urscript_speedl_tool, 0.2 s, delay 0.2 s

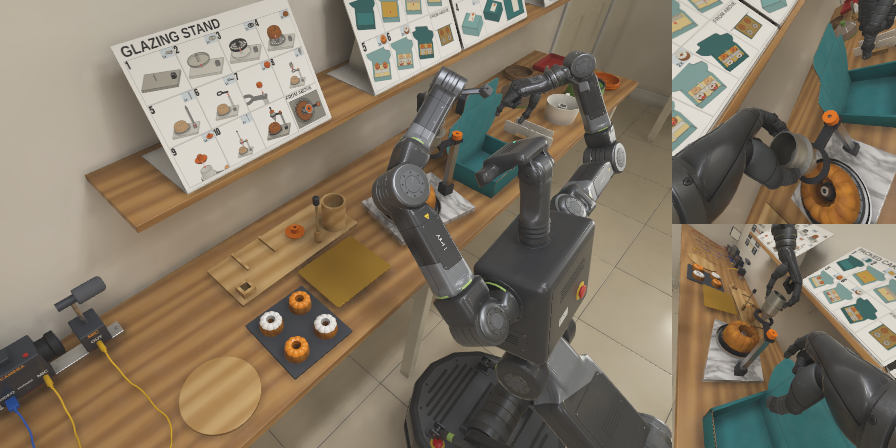R 525 697 1200, -34 94 -2, -94 -34 -8, 46, tips 14 5 124, 15 88 125, 7 44 74, -10 40 66, -21 39 60. L 277 672 1108, 0 99 12, 0 12 -99, 51, tips 15 -11 124, 24 -78 125, 6 -78 125, -10 -43 56, -22 -41 51. Base. Camera 987, 0 69 72, 100 0 0

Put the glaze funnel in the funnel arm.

speedl(in_tool([0.000, 0.000, 0.000, 0.00, 0.00, 0.00]), a=5) # right
rq_move(132) # right
set_thumb([0.000, 0.000, 0.000]) # right
set_index([0.000, 0.000, 0.000]) # right
set_middle([0.000, 0.000, 0.000]) # right
set_ring([0.000, 0.000, 0.000]) # right
set_little([0.000, 0.000, 0.000]) # right
speedl(in_tool([-0.002, 0.000, 0.003, 0.00, 0.00, 0.00]), a=5) # left
rq_move(159) # left
set_thumb([0.000, 0.000, 0.000]) # left
set_index([0.000, 0.000, 0.000]) # left
set_middle([0.000, 0.000, 0.000]) # left
set_ring([0.000, 0.000, 0.000]) # left
set_little([0.000, 0.000, 0.000]) # left
set_base([0.000, 0.000, 0.00])
